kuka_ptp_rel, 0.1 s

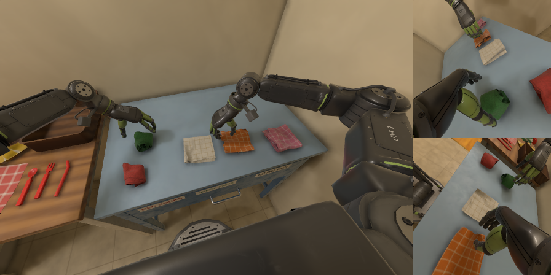R joints 83 54 -89 106 96 -67 -31, 435 -191 909, -4 -25 -97, 16 96 -25, 38, tips 15 21 124, 21 73 126, 4 73 126, -12 74 121, -28 76 109. L joints 88 39 -97 72 125 -64 -66, 537 153 911, -1 1 -100, 0 100 1, 96, tips 15 12 123, 21 -106 124, 4 -107 125, -12 -107 122, -28 -103 103. Torso joints 408. Base. Head -15 52. Camera 96 -20 1369, 59 -16 -79, -26 -97 0

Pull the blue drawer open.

R: PTP_REL {A1 -0.04, A2 0.19, A3 0.15, A4 0.14, A5 0.27, A6 0.10, A7 0.31}
R: GRIP(37.6)
